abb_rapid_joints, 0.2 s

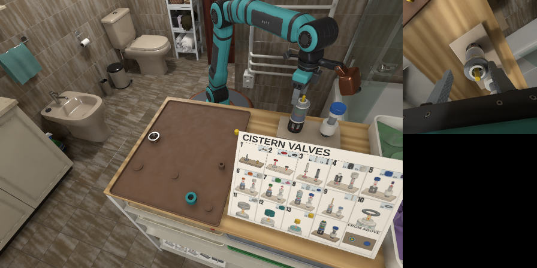R joints -17 10 76 0 94 -24, 724 200 199, 0 0 -100, -66 75 0, 64. Base. Camera 1304 -190 737, -67 2 -74, 15 98 -11
MoveAbsJ [-16.8,9.8,75.7,-0.2,94.4,-24.4], vmax, fine, tool0;
g_MoveTo 63.8;
Set_base [0.0,0.0,0.0];

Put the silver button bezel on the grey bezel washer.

MoveAbsJ [-12.1,7.3,78.3,-0.2,94.4,-33.3], vmax, fine, tool0;
g_MoveTo 67.8;
Set_base [0.1,0.1,0.0];
